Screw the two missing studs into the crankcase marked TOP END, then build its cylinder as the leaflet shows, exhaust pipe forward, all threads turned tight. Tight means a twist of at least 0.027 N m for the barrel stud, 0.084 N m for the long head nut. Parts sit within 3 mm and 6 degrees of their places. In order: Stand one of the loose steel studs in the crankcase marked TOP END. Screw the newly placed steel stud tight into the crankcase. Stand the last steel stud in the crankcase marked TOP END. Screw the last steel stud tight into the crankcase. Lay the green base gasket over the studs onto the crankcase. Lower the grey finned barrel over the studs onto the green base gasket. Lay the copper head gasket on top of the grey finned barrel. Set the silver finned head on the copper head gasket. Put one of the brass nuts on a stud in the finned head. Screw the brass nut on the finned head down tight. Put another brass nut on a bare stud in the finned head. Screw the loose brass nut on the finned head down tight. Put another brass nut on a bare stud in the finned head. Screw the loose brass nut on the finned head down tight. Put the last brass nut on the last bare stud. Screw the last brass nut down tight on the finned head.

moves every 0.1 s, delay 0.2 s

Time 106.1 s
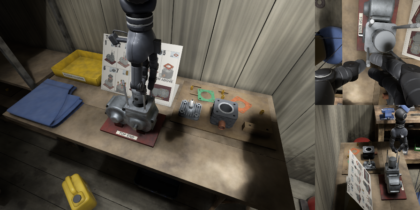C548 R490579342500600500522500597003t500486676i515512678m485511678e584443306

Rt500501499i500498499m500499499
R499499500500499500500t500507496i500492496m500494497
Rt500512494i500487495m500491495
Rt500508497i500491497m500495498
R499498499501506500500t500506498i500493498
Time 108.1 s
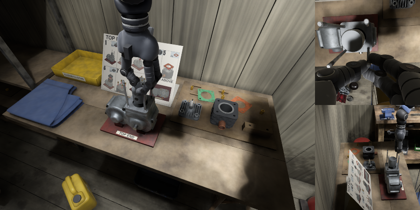C548 R487579341500600500586500448000t500491676i515510678m485501675e588453316

R498499502500551500500e504513511
R499500502500551500500
R499500502500551500500e504511509
R500500502499551500500
R500499502500551500500
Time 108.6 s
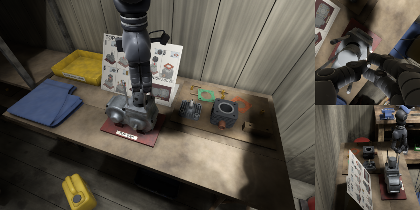C548 R486579342500600500510500401000t500491676i515510678m485501675e590459321

R501500502500551499500e504511508
R501500501500551499500
R501500501500551500500
R502500501500551500500e507512507
R502500500499551500500
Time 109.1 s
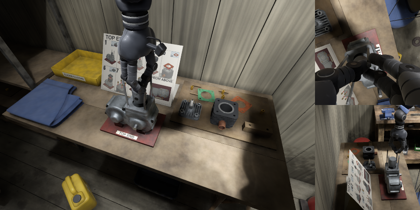C548 R487579344501600500427500432000t500491675i515510678m485501675e592464325

R502500499499551499500e505510506
R502500499500551499500
R502500498500551499500e505510506
R502500498500550500500
R501500498500550500500t500512494i500486494m500493497e505509505
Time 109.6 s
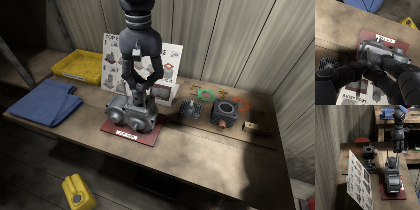C548 R488578344500600500401500517000t500491675i515510678m485501676e595470328

R501500497500549499500t500505498i500495498m500497499
R501500497500549499500t500499500i500501500m500501500
R500500497500538499500t500498500i500502500m500502500
R500500498500520500500t500497500i500503500m500503500
Rt500496500i500504500m500504500
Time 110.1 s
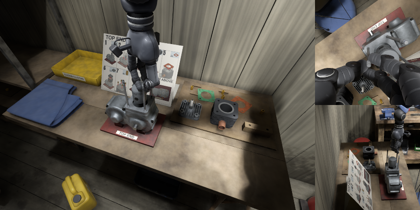C548 R490579343500600500450500587000t500490676i515511678m485502676e597475331

R499499499t500493500i500506499m500511501
Ri500506500m500512502
Rt500496501i500503500
R498499499500497500500t500498501m500506501
R498499500500481500500i500499500e499495497
